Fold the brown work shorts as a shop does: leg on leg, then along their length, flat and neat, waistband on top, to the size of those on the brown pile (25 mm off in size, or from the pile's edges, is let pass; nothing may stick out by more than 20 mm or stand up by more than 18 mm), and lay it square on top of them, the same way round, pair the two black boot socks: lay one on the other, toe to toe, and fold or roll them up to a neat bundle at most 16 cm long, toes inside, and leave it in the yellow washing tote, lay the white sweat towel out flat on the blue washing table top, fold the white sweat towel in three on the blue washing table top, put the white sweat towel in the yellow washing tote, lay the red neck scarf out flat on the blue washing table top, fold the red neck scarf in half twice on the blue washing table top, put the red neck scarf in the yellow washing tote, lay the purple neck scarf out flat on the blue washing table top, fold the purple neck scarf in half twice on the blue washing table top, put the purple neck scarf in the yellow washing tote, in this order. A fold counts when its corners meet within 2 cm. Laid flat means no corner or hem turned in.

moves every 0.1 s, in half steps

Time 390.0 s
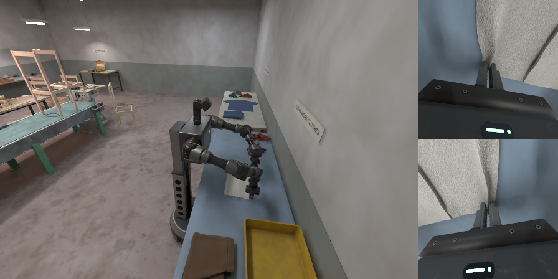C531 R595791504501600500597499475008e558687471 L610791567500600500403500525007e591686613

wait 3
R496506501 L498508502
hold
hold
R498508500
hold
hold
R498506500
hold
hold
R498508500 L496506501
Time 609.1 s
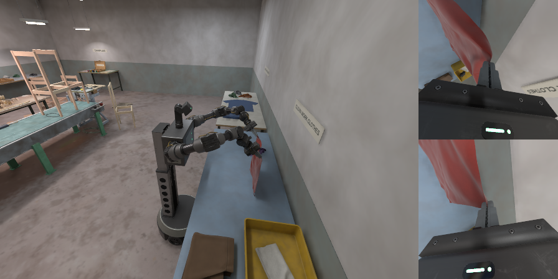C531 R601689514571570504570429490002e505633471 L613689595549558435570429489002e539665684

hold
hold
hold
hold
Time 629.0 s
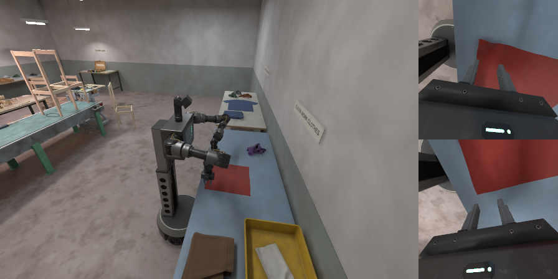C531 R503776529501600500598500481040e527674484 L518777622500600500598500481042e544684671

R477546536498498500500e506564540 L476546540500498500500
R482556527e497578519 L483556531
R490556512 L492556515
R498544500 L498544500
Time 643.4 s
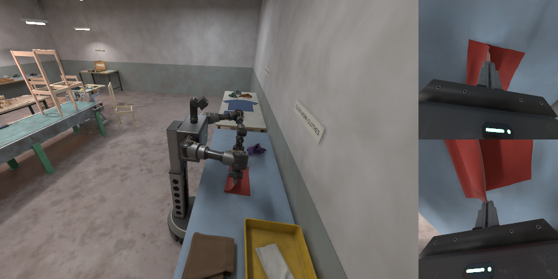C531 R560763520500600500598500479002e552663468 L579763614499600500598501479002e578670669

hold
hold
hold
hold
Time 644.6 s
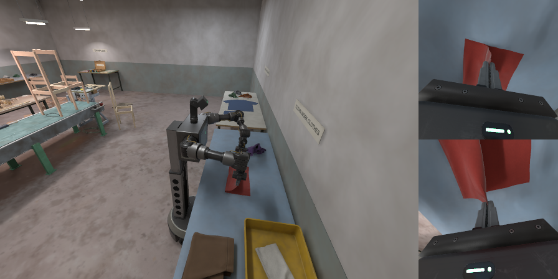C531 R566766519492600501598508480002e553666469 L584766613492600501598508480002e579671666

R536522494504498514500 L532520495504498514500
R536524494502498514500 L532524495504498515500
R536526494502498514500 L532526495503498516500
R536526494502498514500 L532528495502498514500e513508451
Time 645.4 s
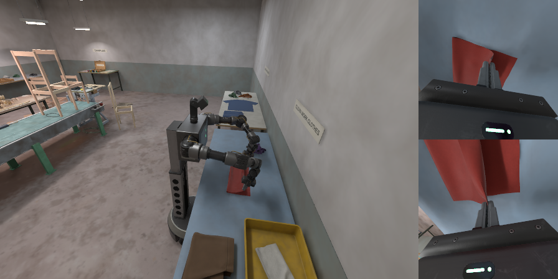C531 R581777516471596505594529483002e558676483 L597777611470595505594530483002e583677646

R524536496502500514500 L522536499504500512500
R520536497502500514500 L520536497502500512500
R516534497502500510500 L516534497502500510500
R512530498501500508500 L512530498503500508500
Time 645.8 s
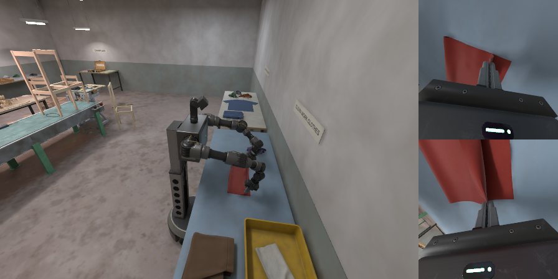C531 R585785515462592507591539483002e559685497 L601785610462592506591538483002e583685632

R508524497501500506500 L508524499503500506500
R506518499501500504500 L506518497501500504500
R504514499 L504512499501500504500
R504508501 L502508500
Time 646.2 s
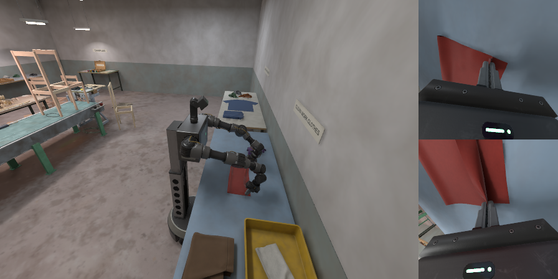C531 R586789515459591508589542484002e558692506 L603788610459591507589542484002e581691622

hold
R502502500498500502500
hold
R500500502
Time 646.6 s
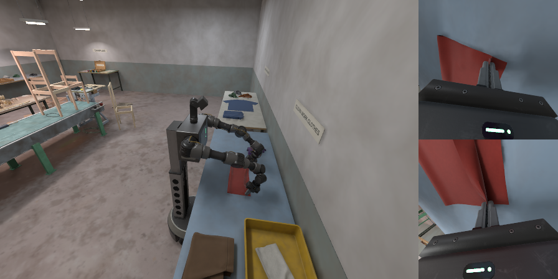C531 R586789515458591508589543484002e558693509 L603789610458591508589542484002e580692620

hold
hold
L498506500
L500500500
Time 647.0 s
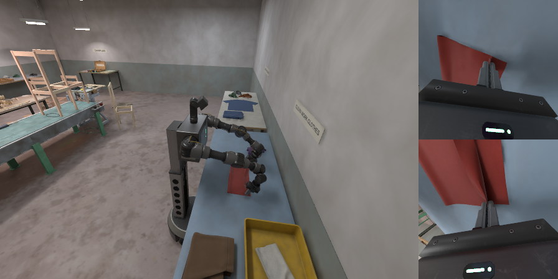C531 R586789515458591507589542483002e558693509 L603789610458591508589542484002e580692620

hold
hold
hold
hold
L500500500
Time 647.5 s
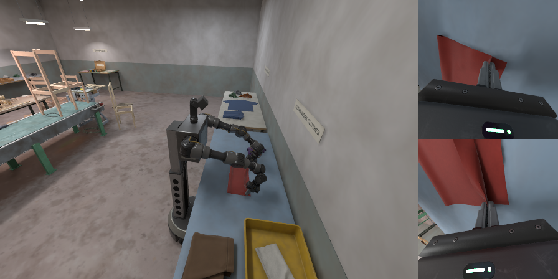C531 R587789515458591507589542483002e558693509 L603788610458591508589542484002e580691621

hold
hold
hold
R500500500500500498510 L498504500500500498510
R500500500499500496521 L496508503499500496521
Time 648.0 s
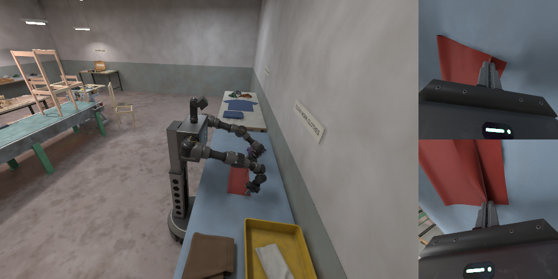C531 R587789515459591507589542483009e558693508 L603789610459591508590541484009e580691621

R500498498499500492500 L497504505499500492500
R502490500498500488526 L498494502498500488526
R504480497497500482500 L502482500497500482500
R504470499497500478519 L502472500497500478519
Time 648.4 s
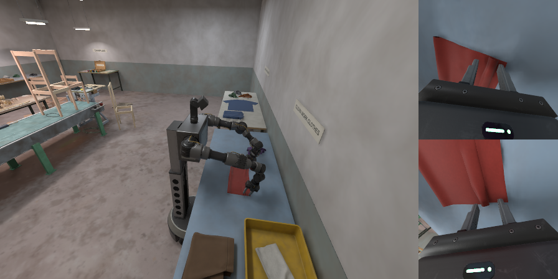C531 R587787514468595505593532483049e559688498 L603787610468595506593532483049e582687632

R502458500496500476500 L502460500494502477500
R500450502496502476500 L500454500494504477500
R494448503496504476500 L496452501494508477500
R490450502496508476500 L490452502494512477500
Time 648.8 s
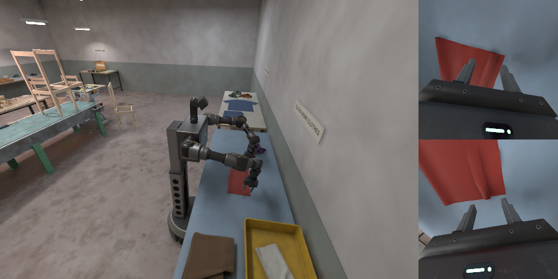C531 R587777515485599503597515480056e557678481 L603778610485599504596515478056e583678648

R486456502497508480500 L484456503495512481500
R484462503497508482500 L484462501495512483500
R484472503498506486500 L486470502496510486500
R486478502498504490500 L488478502496508490500
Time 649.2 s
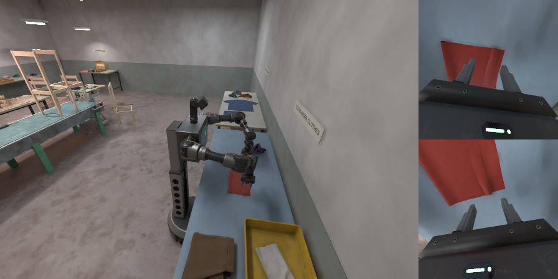C531 R584770515498600501597502475056e554672472 L599770611498600501595503470056e582672658

R492486501497504494500 L492484501497504494500
R494492501 L494492501499504496500
hold
R498500500500500500500 L498500500500500500500
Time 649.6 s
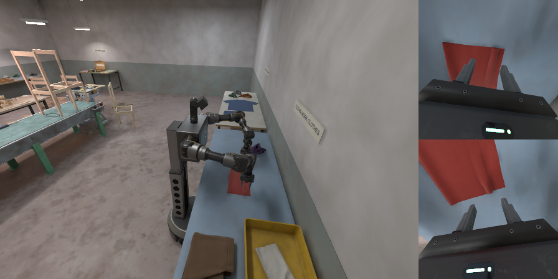C531 R583768516500600500596500473056e554671471 L599769611500600500595500468056e581670661

L500500500
hold
hold
L498506500500498500504
L498516500500496500516
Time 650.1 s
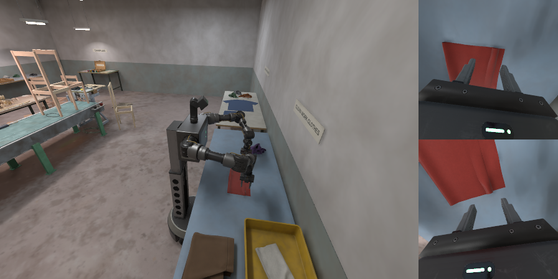C531 R583768516500600500596500473056e554671471 L598770611500600500595500469061e581671661

L496532501500492502500
L494548503500488502520
L494564503500484502500
L496572503500482502500
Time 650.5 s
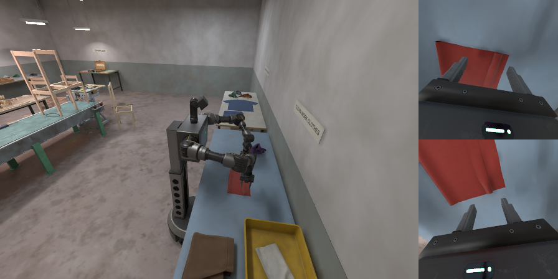C531 R583768516500600500596500473056e554671471 L597781611498600500598502478088e581678660

L498568500
L498556500500496500500
L498538500
L498524500
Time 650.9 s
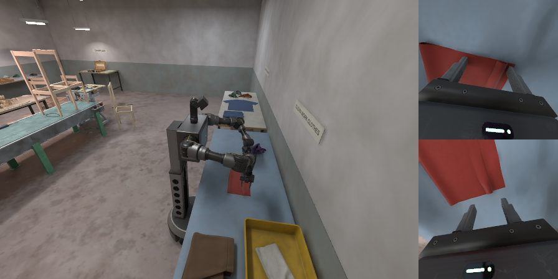C531 R583768516500600500596500473056e554671471 L597791611498600500598502482088e580686658

hold
L500504500
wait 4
L500504500
hold
L498506500
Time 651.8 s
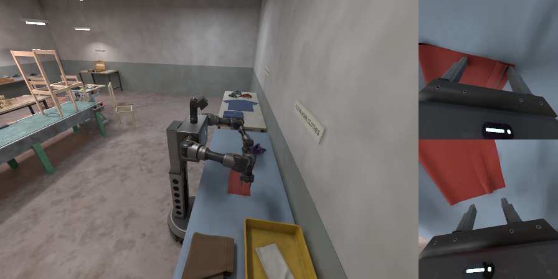C531 R583768516500600500596500473056e554671471 L597792611499600500598501482088e580687657

hold
hold
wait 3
L498506500500500502504
L496506501
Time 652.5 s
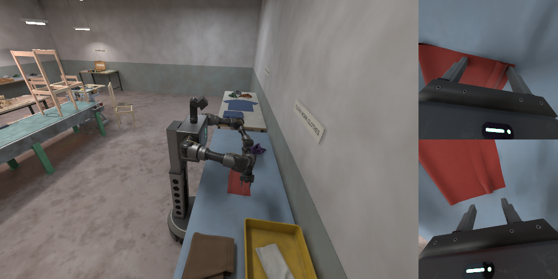C531 R583768516500600500596500473056e554671471 L597792611499600500598501482092e580687657

L494506501500498502504
L494504501
L494506503501500504504
L494506503
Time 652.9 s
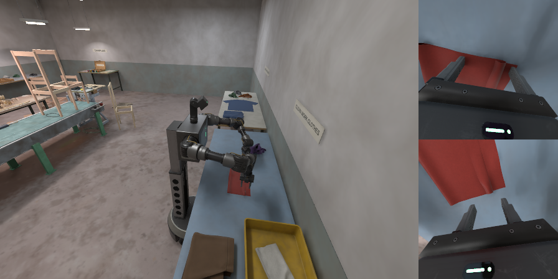C531 R583768516500600500596500473056e554671471 L597792611499600500598501482099e580687658

hold
L496506503500500502497
hold
hold
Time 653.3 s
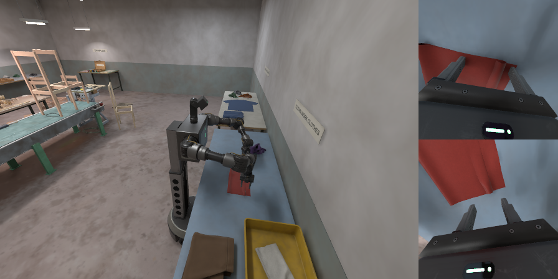C531 R583768515500600500596500473056e554671471 L596792611499600500598501482097e580687658

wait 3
R501502504 L496504501
R500504512500498498492 L496500501500500502497
R498508525500496498500 L498496502500500502490
R494512535499494496480 L500488502502500502496
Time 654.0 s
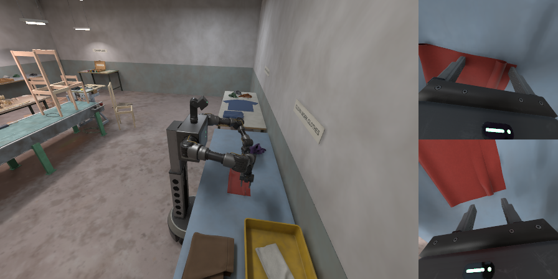C531 R583769518501600500597499475052e554671472 L596792611499600500598501482095e580687658

R493518548499492496500 L500480500
R490526554499490494483 L497476494500502498460
R489540542498492490500 L492476477499502492500
R485552523498494490491 L487478457498500486460
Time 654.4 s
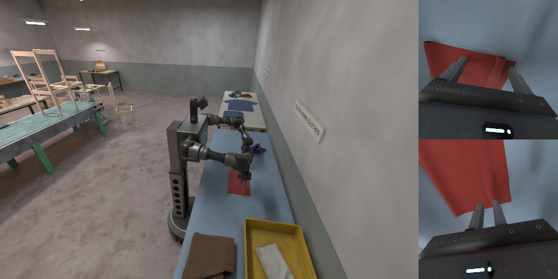C531 R581775528505600499598495480021e557676479 L595787610501600500598499481088e580685659

R487560508498496490500 L482486450497500484460
R490560502498498490496 L483498456498500486460
R492550499499500492500 L486516476498500490460
R494538501499500494500 L493530493499500494465
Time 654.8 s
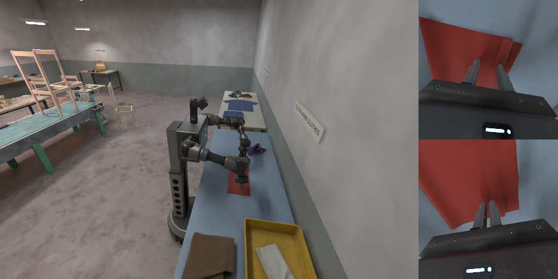C531 R579787529511599498598489482008e556685481 L592787601510599499598489482030e581686655

R496526503499500496500 L494530503499500496500
R498516502499500496500 L496520503
R500508500
L500502500
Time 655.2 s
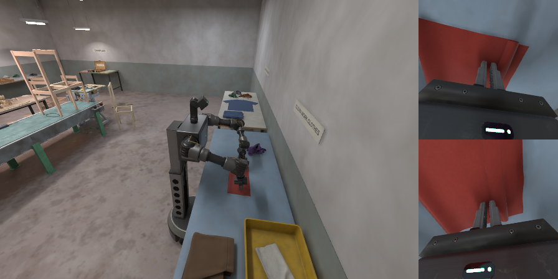C531 R578791529514599497597486482008e555688481 L592791602512599498598488482009e580690655

hold
hold
hold
hold
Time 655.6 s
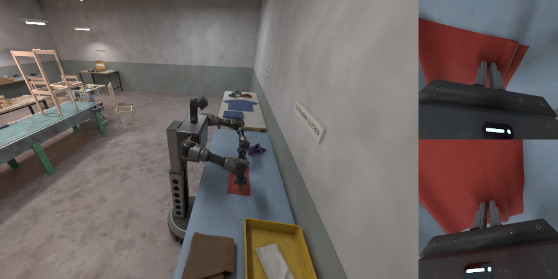C531 R578791529514599497597486482008e555688481 L592791602512599498598488482009e580690655

hold
L500502500
R500502500
R500504500 L500504500
R500506500 L500504500
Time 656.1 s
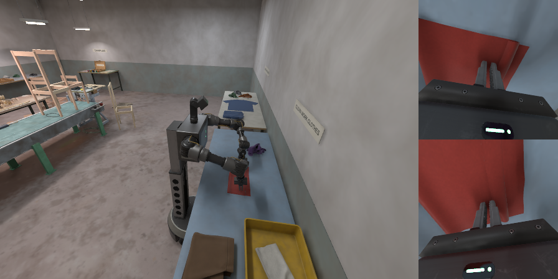C531 R578791529514599497597486482008e555689481 L592792602512599498598488482009e580690655

L500506500
R500504500
R502504500
R502506500 L500504500
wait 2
